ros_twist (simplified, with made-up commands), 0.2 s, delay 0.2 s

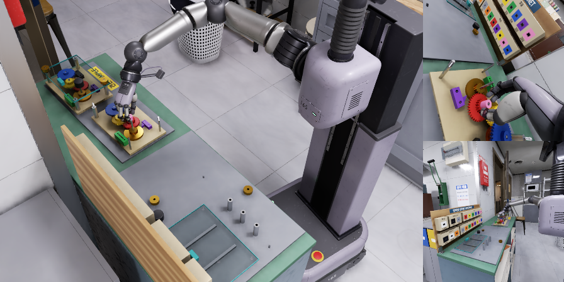R 543 -361 67, 3 -1 -100, 81 59 1, 22, tips 12 21 104, 20 55 105, 5 55 105, -8 35 48. Base. Camera 845 648 1054, -35 -58 -74, -85 52 0

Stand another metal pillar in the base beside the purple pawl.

twist: {linear: {x: -0.051, y: 0.214, z: 0.036}, angular: {x: 0.01, y: 0.02, z: 0.03}}
gripper: {position: 0.024}
thumb: {thumb_x: 0.000, thumb_y: 0.000, thumb_z: 0.000}
index: {index_x: 0.000, index_y: 0.000, index_z: 0.000}
middle: {middle_x: 0.000, middle_y: 0.000, middle_z: 0.000}
ring: {ring_x: 0.000, ring_y: 0.000, ring_z: 0.005}
cmd_vel: {linear: {x: 0.000, y: 0.000}, angular: {z: 0.00}}
